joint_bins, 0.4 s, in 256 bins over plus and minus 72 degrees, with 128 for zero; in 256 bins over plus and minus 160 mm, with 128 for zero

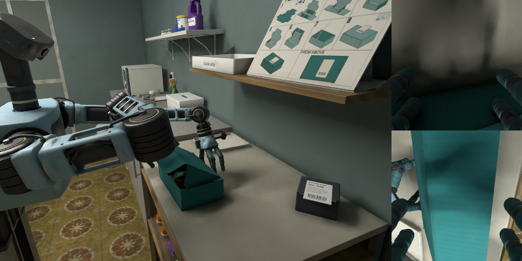R joints 101 23 -88 124 -111 94 97, 423 -11 1053, 54 2 -84, -84 -3 -54, 96, tips 19 -56 131, 19 56 131, -19 56 131, -19 -56 131. L joints 80 4 -73 41 -95 77 -54, 625 -5 939, 7 -34 -94, 1 -94 35, 80, tips 18 48 131, 19 -48 131, -19 -48 131, -19 48 131. Torso joints 695. Base. Camera 243 -801 1403, 35 88 -33, 93 -38 -4

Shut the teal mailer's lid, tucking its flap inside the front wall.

129 128 130 117 130 126 117 218 128 128 128 128 128 128 128 128 128 128 128 128 128 128 128 128 128 128 128 183 128 128 128 128 128 128 128 128 128 128 128 128 128 128 128 128
